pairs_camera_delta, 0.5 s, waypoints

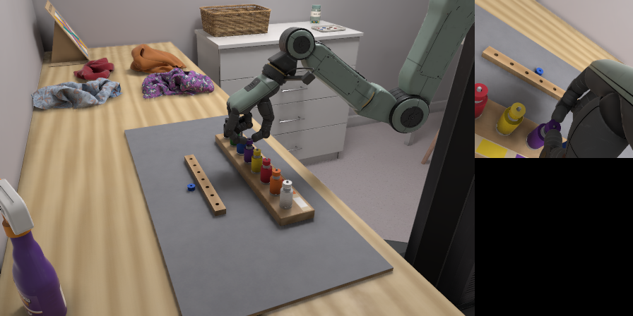R 28 -38 957, 1 90 44, -96 13 -25, 3, tips 22 40 128, 24 71 131, 8 54 76, -13 52 68. Camera 512, 0 -88 -48

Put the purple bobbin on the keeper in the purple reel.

position x=+0 y=+5 z=+3 grip=+3 thumb thumb_x=+0 thumb_y=-2 thumb_z=+0 index index_x=+0 index_y=+2 index_z=+0 middle middle_x=+0 middle_y=-1 middle_z=+0 ring ring_x=+0 ring_y=+0 ring_z=+0
